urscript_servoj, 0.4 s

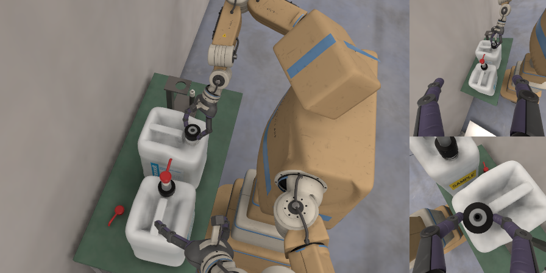R joints 98 25 -120 121 -38 -24 -151, 357 -78 933, 26 41 -88, 84 -54 0, 52, tips 0 -34 146, 0 35 146. L joints 76 115 -25 128 -65 58 162, 241 361 1277, 45 -62 -64, -89 -39 -25, 126, tips 0 75 146, 0 -74 147. Torso joints 561. Base. Camera 183 612 2072, 10 -51 -86, -97 -25 4
servoj([1.7098, 0.4388, -2.1006, 2.1203, -0.6565, -0.4103, -2.6432]) # right
rq_move(150) # right
set_thumb([0.000, -0.034, 0.146]) # right
set_index([0.000, 0.035, 0.146]) # right
servoj([1.3302, 2.0046, -0.4444, 2.2267, -1.1275, 1.0144, 2.8307]) # left
rq_move(0) # left
set_thumb([0.000, 0.075, 0.146]) # left
set_index([0.000, -0.074, 0.147]) # left
set_torso([0.561])
set_base([0.000, 0.000, 0.0000])

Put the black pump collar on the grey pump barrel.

servoj([1.6892, 0.4400, -2.1076, 2.1078, -0.6411, -0.4216, -2.6657]) # right
rq_move(180) # right
set_thumb([0.000, -0.022, 0.144]) # right
set_index([0.000, 0.017, 0.143]) # right
